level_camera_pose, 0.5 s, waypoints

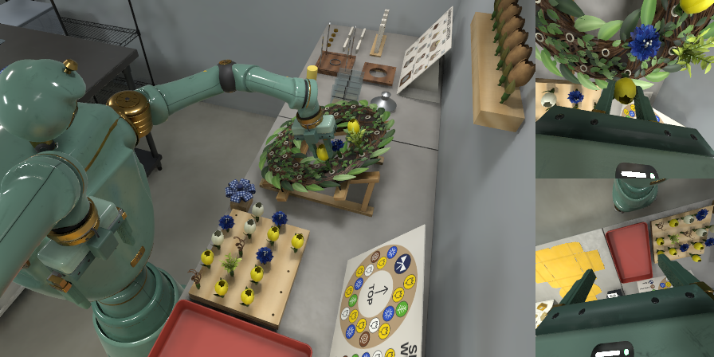R -273 539 285, 0 100 0, 35 0 94, 110. L 152 731 751, 34 94 -6, 89 -34 -31, 33. Base. Camera 971, -1 75 67, 100 1 0
R432635321500600500535500594110 L538683438534594494589466469033 B500500500

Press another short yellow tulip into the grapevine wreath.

L539686437534594494589466469028
